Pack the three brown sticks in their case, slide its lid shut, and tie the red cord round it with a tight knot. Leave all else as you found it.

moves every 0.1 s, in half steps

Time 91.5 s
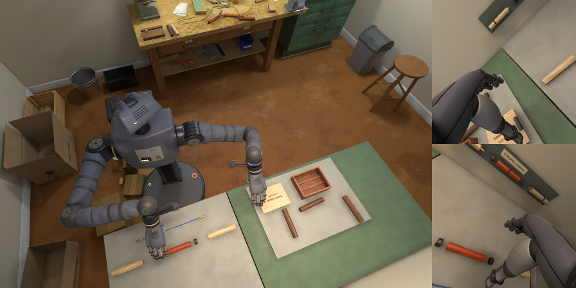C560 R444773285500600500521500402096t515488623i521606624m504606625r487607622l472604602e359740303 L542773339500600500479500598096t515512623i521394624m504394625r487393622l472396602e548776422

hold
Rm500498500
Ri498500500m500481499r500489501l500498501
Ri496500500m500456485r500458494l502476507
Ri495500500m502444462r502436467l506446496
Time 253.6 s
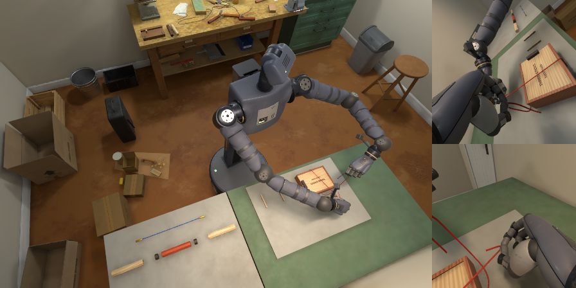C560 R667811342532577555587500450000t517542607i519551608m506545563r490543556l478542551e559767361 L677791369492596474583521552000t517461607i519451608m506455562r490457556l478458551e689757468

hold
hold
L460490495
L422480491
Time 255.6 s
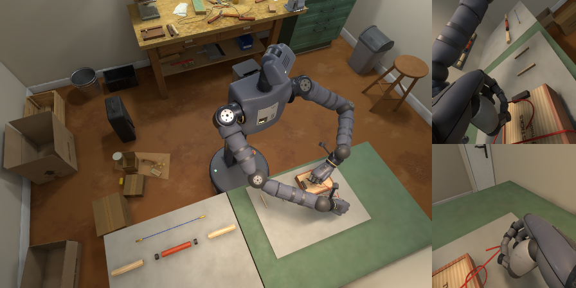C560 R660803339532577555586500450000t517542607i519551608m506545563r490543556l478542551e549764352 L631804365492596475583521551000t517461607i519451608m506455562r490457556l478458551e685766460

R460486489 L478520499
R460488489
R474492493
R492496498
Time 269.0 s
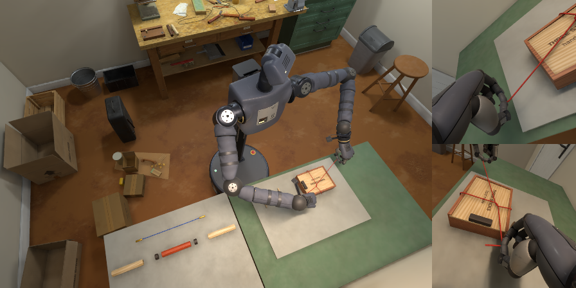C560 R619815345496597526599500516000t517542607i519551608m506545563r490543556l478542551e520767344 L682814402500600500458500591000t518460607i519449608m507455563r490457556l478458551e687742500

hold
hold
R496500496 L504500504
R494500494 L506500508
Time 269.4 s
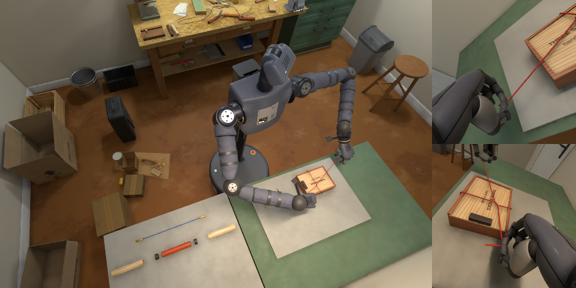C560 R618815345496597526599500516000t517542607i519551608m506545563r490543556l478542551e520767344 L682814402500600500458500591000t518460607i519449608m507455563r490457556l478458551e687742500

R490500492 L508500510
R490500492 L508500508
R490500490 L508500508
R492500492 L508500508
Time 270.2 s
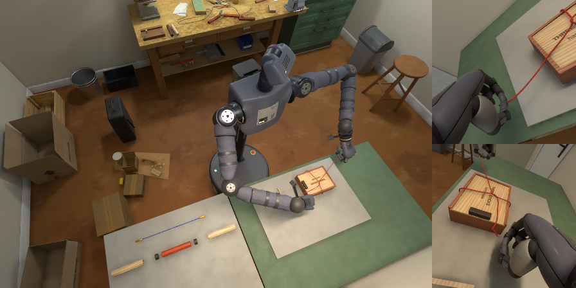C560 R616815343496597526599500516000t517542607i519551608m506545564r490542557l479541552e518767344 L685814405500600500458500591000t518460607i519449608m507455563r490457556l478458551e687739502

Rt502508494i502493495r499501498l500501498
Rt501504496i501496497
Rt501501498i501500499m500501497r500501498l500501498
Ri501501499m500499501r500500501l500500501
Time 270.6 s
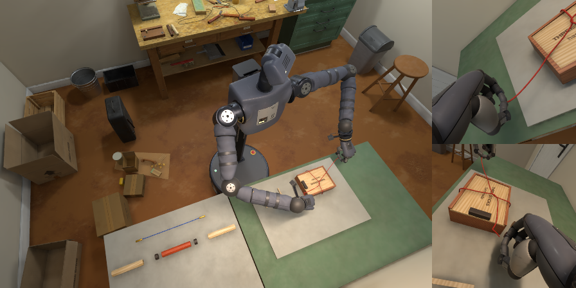C560 R616815343496597526599500516000t517541606i520552607m506546560r490543555l478543549e518767344 L685814405500600500458500591000t518460607i519449608m507455563r490457556l478458551e686739502

Rt500501499m500499504r500499503l501499503
Rt500501499m500498506r500498504l501498504
Ri500499500m500499505r500499503
Rr500499502l501499502
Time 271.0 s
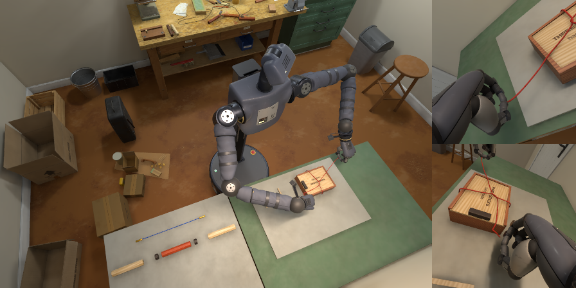C560 R616815343496597526599500516000t517541606i520553607m506544566r490542559l478541553e518767344 L685814405500600500458500591000t518460607i519449608m507455563r490457556l478458551e686739502

Rm500500502r500500502
hold
Rt501502499r500500501l500500501
hold
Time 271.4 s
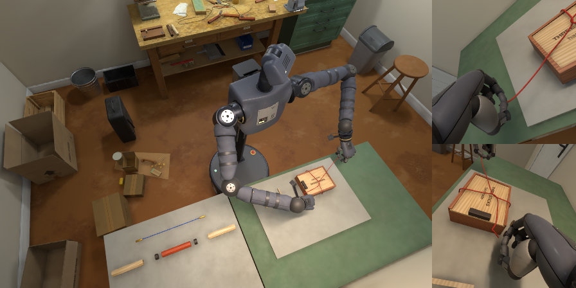C560 R616815343496597526599500516000t517541606i520553607m506544568r490542560l478540555e518767344 L685814405500600500458500591000t518460607i519449608m507455563r490457556l478458551e686739502

hold
hold
Ri500498499
hold
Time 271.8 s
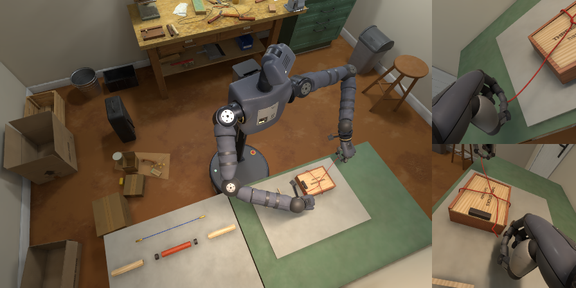C560 R616815343496597526599500516000t517541606i520552607m506544568r490541560l478540555e518767344 L685814405500600500458500591000t518460607i519449608m507455563r490457556l478458551e686739502

hold
hold
hold
hold
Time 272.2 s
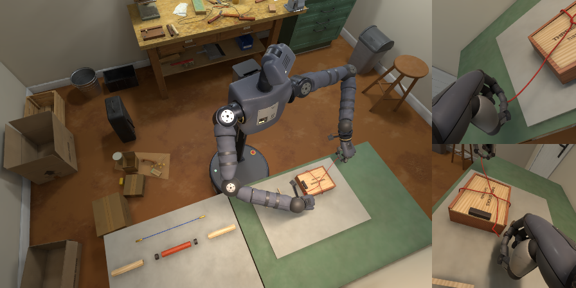C560 R616815343496597526599500516000t517541606i520552607m506544568r490541560l478540555e518767344 L685814405500600500458500591000t518460607i519449608m507455563r490457556l478458551e686739502

hold
Ri500499500
hold
hold
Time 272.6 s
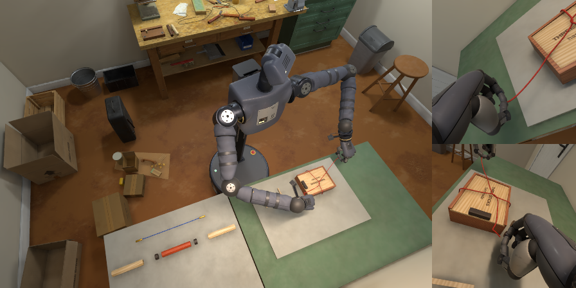C560 R616815343496597526599500516000t517541606i520552607m506544568r490541560l478540555e518767344 L685814405500600500458500591000t518460607i519449608m507455563r490457556l478458551e686739502

hold
hold
hold
Ri500498499
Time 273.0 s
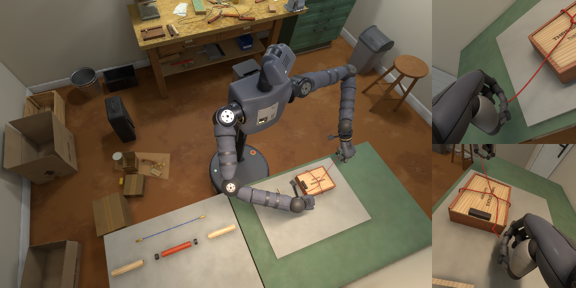C560 R616815343496597526599500516000t517541606i520552607m506544568r490541560l478540555e518767344 L685814405500600500458500591000t518460607i519449608m507455563r490457556l478458551e686739502

hold
hold
hold
hold
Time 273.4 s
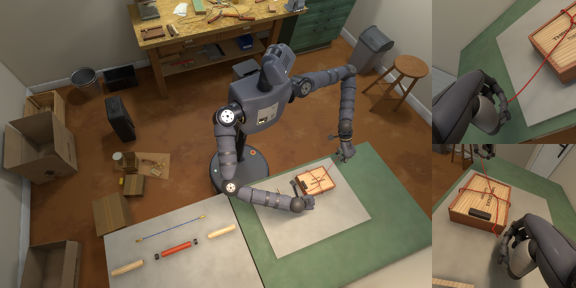C560 R616815343496597526599500516000t517541606i520552607m506544568r490541560l478540555e518767344 L685814405500600500458500591000t518460607i519449608m507455563r490457556l478458551e686739502

hold
hold
hold
hold
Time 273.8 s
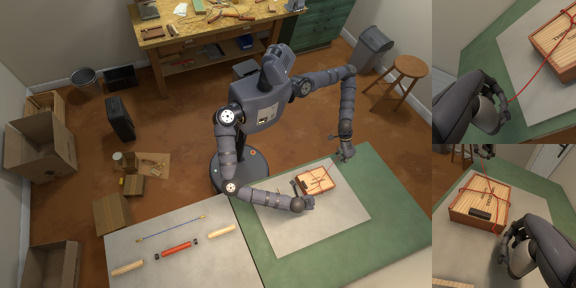C560 R616815343496597526599500516000t517541606i520552607m506544568r490541560l478540555e518767344 L685814405500600500458500591000t518460607i519449608m507455563r490457556l478458551e686739502

hold
hold
hold
hold
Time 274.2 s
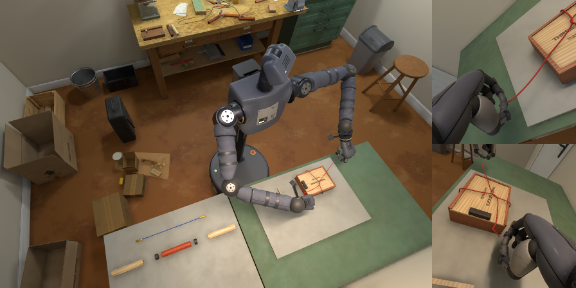C560 R616815343496597526599500516000t517541606i520552607m506544568r490541560l478540555e518767344 L685814405500600500458500591000t518460607i519449608m507455563r490457556l478458551e686739502

hold
hold
hold
Rt500502499i500499499
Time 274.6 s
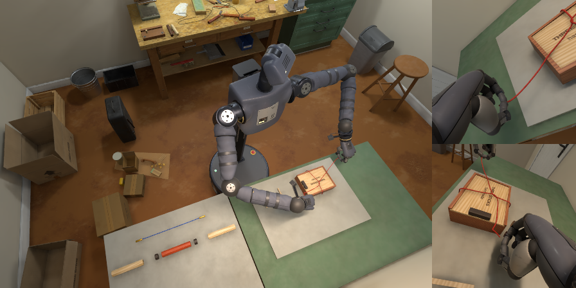C560 R616815343496597526599500516000t517541606i520552607m506544568r490541560l478540555e518767344 L685814405500600500458500591000t518460607i519449608m507455563r490457556l478458551e686739502

hold
hold
Ri500499500
hold
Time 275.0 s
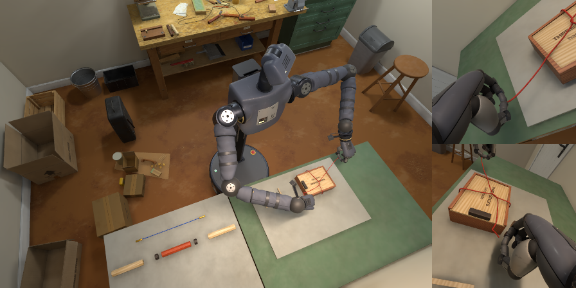C560 R616815343496597526599500516000t517541606i520552607m506544568r490541560l478540555e518767344 L685814405500600500458500591000t518460607i519449608m507455563r490457556l478458551e686739502

hold
hold
hold
hold
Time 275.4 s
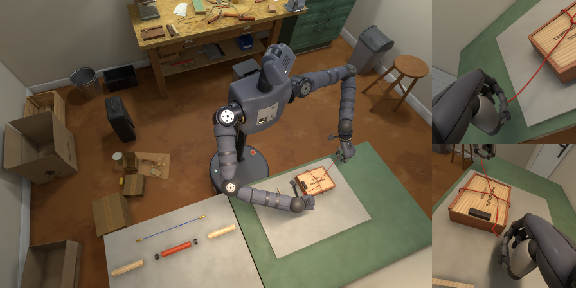C560 R616815343496597526599500516000t517541606i519553607m506544568r490541560l478540555e518767344 L685814405500600500458500591000t518460607i519449608m507455563r490457556l478458551e686739502

hold
hold
hold
hold
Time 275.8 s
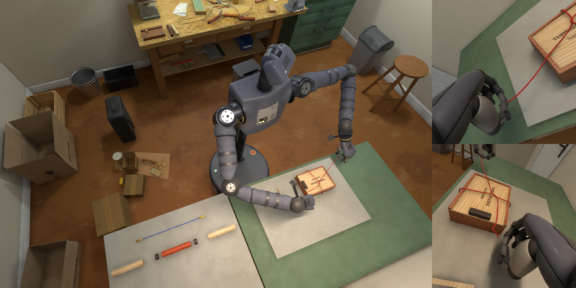C560 R616815343496597526599500516000t517541606i519553607m506544568r490541560l478540555e518767344 L685814405500600500458500591000t518460607i519449608m507455563r490457556l478458551e686739502

hold
hold
hold
hold
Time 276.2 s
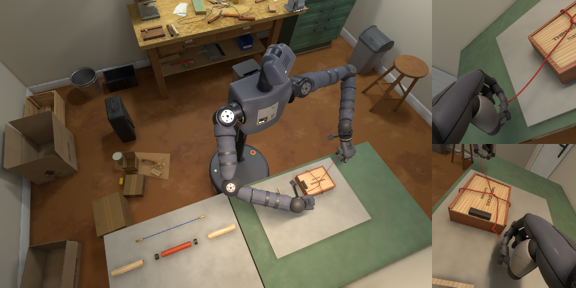C560 R616815343496597526599500516000t517541606i519553607m506544568r490541560l478540555e518767344 L685814405500600500458500591000t518460607i519449608m507455563r490457556l478458551e686739502

hold
hold
hold
hold
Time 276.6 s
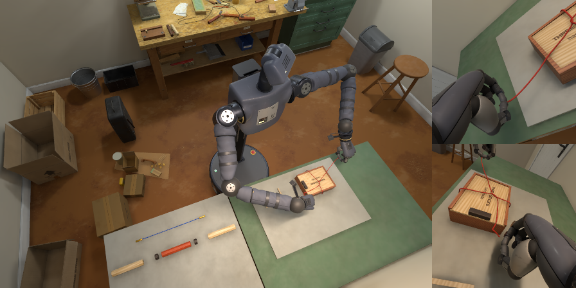C560 R616815343496597526599500516000t517541606i519553607m506544568r490541560l478540555e518767344 L685814405500600500458500591000t518460607i519449608m507455563r490457556l478458551e686739502

Ri501498499
hold
Ri500498499
hold
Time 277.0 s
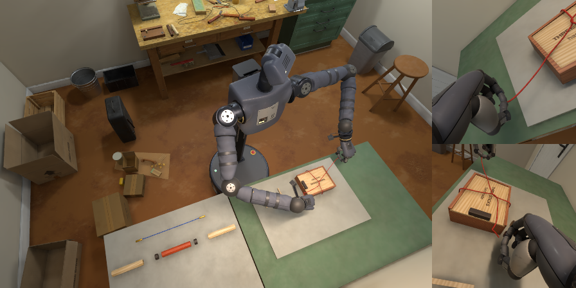C560 R616815343496597526599500516000t517541606i520552607m506544568r490541560l478540555e518767344 L685814405500600500458500591000t518460607i519449608m507455563r490457556l478458551e686739502

hold
hold
hold
hold
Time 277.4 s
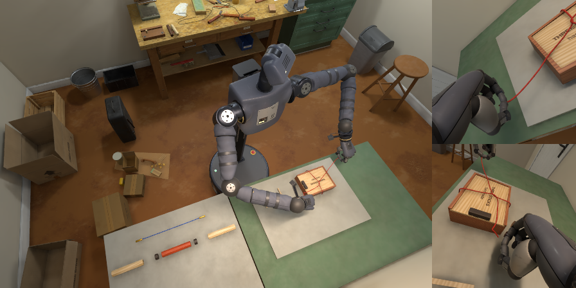C560 R616815343496597526599500516000t517541606i519552607m506544568r490541560l478540555e518767344 L685814405500600500458500591000t518460607i519449608m507455563r490457556l478458551e686739502

hold
hold
hold
hold
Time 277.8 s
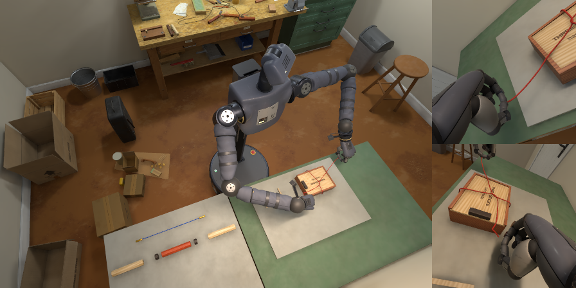C560 R616815343496597526599500516000t517541606i519552607m506544568r490541560l478540555e518767344 L685814405500600500458500591000t518460607i519449608m507455563r490457556l478458551e686739502

hold
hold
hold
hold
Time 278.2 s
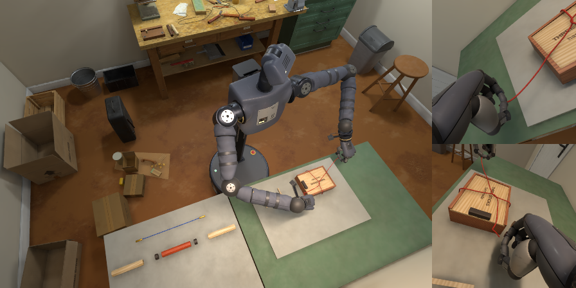C560 R616815343496597526599500516000t517541606i519552607m506544568r490541560l478540555e518767344 L685814405500600500458500591000t518460607i519449608m507455563r490457556l478458551e686739502

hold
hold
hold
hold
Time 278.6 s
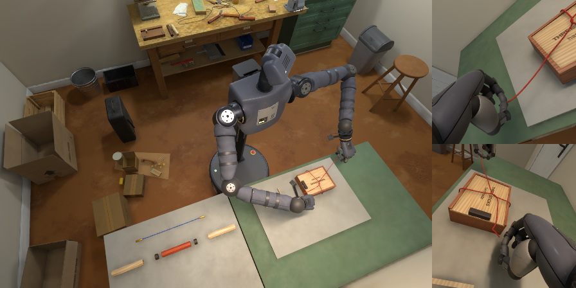C560 R616815343496597526599500516000t517541606i519552607m506544568r490541560l478540555e518767344 L685814405500600500458500591000t518460607i519449608m507455563r490457556l478458551e686739502

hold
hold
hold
Ri501499499
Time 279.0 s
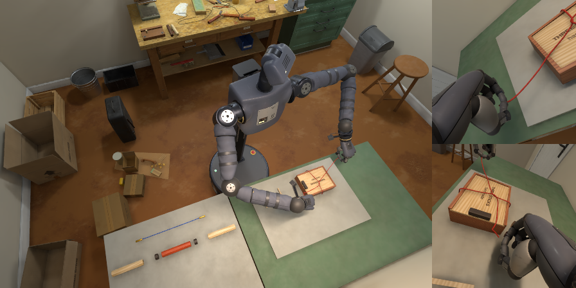C560 R616815343496597526599500516000t517541606i519552607m506544568r490541560l478540555e518767344 L685814405500600500458500591000t518460607i519449608m507455563r490457556l478458551e686739502

hold
Ri500499500
Ri500499500
hold
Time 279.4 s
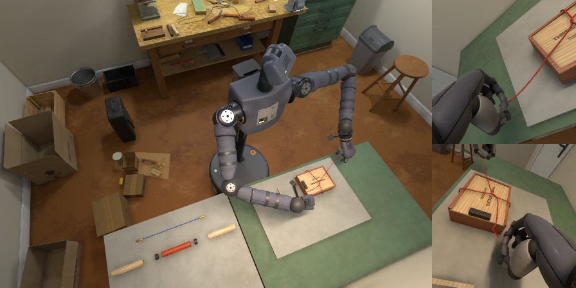C560 R616815343496597526599500516000t517541606i520552607m506544568r490541560l478540555e518767344 L685814405500600500458500591000t518460607i519449608m507455563r490457556l478458551e686739502

hold
hold
hold
hold
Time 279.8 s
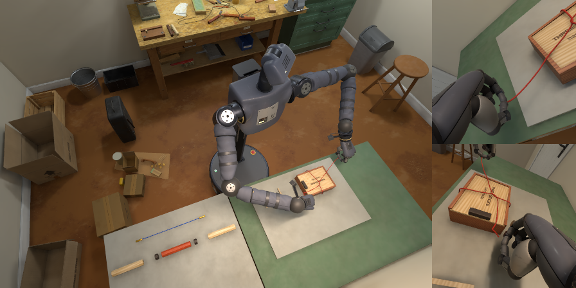C560 R616815343496597526599500516000t517541606i520552607m506544568r490541560l478540555e518767344 L685814405500600500458500591000t518460607i519449608m507455563r490457556l478458551e686739502

R508486506496514500500
R516472511492530500500t501498500i500502500m500499502r500499502l501500501
R519468517492536500500t500492501i499509501m500499505r500498503l501499503
R519472517492536502500t500488501i499512501m500500506r500498504
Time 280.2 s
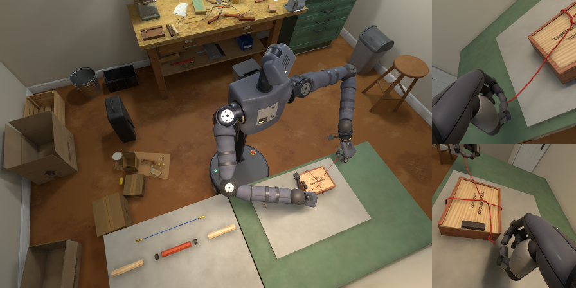C560 R619811345500598522600500499000t517539606i520555608m506543570r490540562l479540556e516765343 L685814405500600500458500591000t518460607i519449608m507455563r490457556l478458551e686739502

R521480517492536502500i498510500l500499503e506482494
R525486517492536502500t500495500r500500502
R525490519492536502500i499501500l500500502 L500500500
R525494519492536504500r500501501
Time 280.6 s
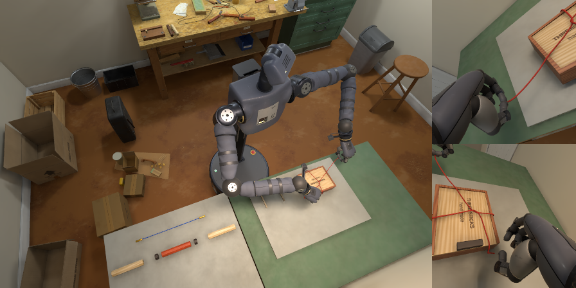C560 R625807349503599515595502469010t517529606i518565608m506544574r490540565l479539559e519763342 L685814405500600500458500591000t518460607i519449608m507455563r490457556l478458551e687738502

R525498519492536504500t500501500i500499500
R525500519492536504500
R525500519492536504500i500499500
R525498517492536504500
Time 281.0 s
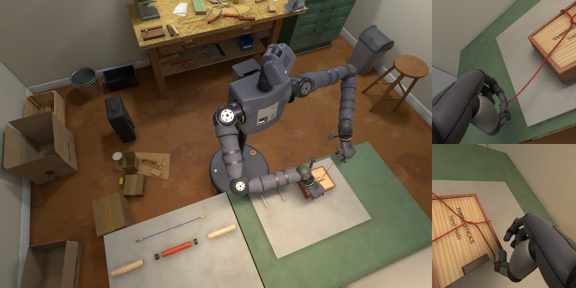C560 R630807353503600508583502444009t517530606i518564608m506544574r490540566l479539560e528764344 L685814405500600500458500591000t518460607i519449608m507455563r490457556l478458551e687738502

R525500519492536504500
R525502519492536504500e559500518
R527504519492536506500
R529508519492536504500
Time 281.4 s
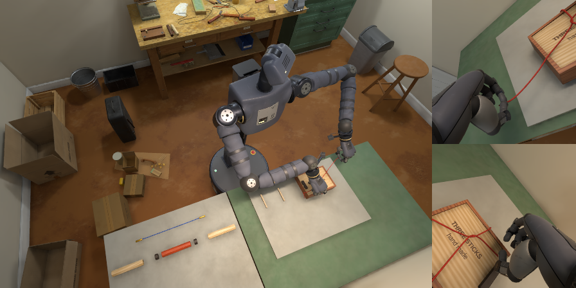C560 R636807356501600502565501424009t517530606i518564608m506544574r490540566l479539560e540765348 L685814405500600500458500591000t518460607i519449608m507455563r490457556l478458551e687739502

R531518521494536502500
R531524521498532502500
R519516515500520500500
R506506506
